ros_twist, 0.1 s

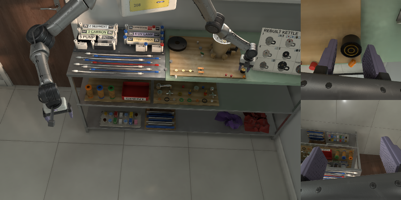R 490 -539 365, 0 0 -100, 0 -100 0, 94. L 170 681 46, 0 0 -100, 53 85 0, 46. Base. Camera 1278 -337 1456, -57 17 -80, 26 97 2

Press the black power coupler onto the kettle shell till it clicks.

right_twist: {linear: {x: 0.000, y: 0.000, z: 0.000}, angular: {x: 0.00, y: 0.00, z: 0.00}}
right_gripper: {position: 0.094}
left_twist: {linear: {x: -0.002, y: 0.003, z: -0.034}, angular: {x: 0.00, y: 0.00, z: 0.00}}
left_gripper: {position: 0.046}
cmd_vel: {linear: {x: 0.000, y: 0.000}, angular: {z: 0.00}}
